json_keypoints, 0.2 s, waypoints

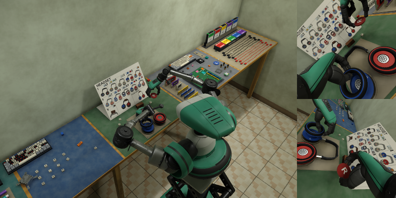R 620 -187 127, -1 -1 -100, 43 90 -1, 49, tips 15 14 124, 24 78 125, 6 78 125, -10 41 62, -21 40 56. L 517 5 82, 0 0 -100, -96 27 0, 11, tips 15 -32 124, 24 -58 125, 7 -59 125, -10 -42 59, -22 -41 53. Base. Camera -373 787 1426, 53 -49 -70, -68 -73 0
{"right": {"points": [621.5, -186.4, 246.6, 605.1, -218.5, 127.0, 635.1, -155.9, 126.2], "thumb": [15.2, 14.0, 123.9], "index": [24.0, 78.3, 125.2], "middle": [6.0, 78.5, 124.8], "ring": [-9.7, 40.7, 62.3], "little": [-21.4, 39.5, 56.4]}, "left": {"points": [516.3, 4.9, 202.5, 501.6, 9.3, 82.4, 531.9, 0.8, 82.5], "thumb": [15.0, -32.2, 123.9], "index": [23.6, -58.4, 125.3], "middle": [6.6, -58.9, 124.9], "ring": [-10.2, -41.5, 59.3], "little": [-21.6, -40.8, 53.3]}, "base": [0.0, 0.0, 0.000]}

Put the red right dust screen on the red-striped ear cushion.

{"right": {"points": [621.5, -186.6, 246.6, 608.3, -212.1, 126.9, 632.0, -162.5, 126.3], "thumb": [15.5, 17.1, 123.6], "index": [23.9, 76.7, 125.1], "middle": [6.0, 77.4, 124.9], "ring": [-9.8, 40.8, 62.2], "little": [-21.2, 39.5, 56.3]}, "left": {"points": [513.3, -0.7, 186.1, 503.8, 2.5, 66.1, 523.0, -2.9, 66.1], "thumb": [15.5, -37.3, 122.7], "index": [23.1, -55.6, 124.3], "middle": [6.4, -56.9, 124.1], "ring": [-10.4, -41.7, 59.2], "little": [-21.1, -40.8, 53.2]}, "base": [-0.1, -0.1, 0.000]}
